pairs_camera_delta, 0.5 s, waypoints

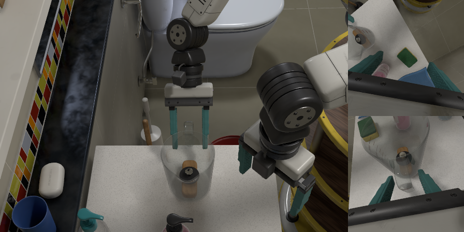R 39 66 1132, 3 97 24, -100 1 7, 60. L 177 129 865, 6 60 80, 68 56 -47, 110. Camera 1892, -6 -60 -80

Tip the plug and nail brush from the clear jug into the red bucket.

R: position x=+0 y=+0 z=+0 rotation rx=-0.4 ry=-0.2 rz=+0.1 grip=-52 | L: position x=+0 y=+0 z=+0 rotation rx=+0.0 ry=-0.1 rz=+0.1
